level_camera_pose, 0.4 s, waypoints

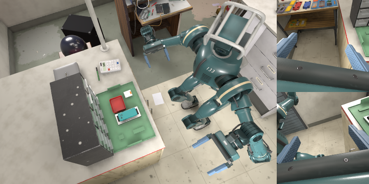R 56 883 641, 32 32 -89, -95 7 -32, 109. L 199 785 92, -83 37 -41, -28 35 89, 109. Base. Camera 1067, -7 89 45, 100 7 0
R514721410532532411405507468109 L550696273417537459472535589109 B500500500

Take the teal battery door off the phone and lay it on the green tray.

R497725405492544410402513515090 L526708298420547463470523593080
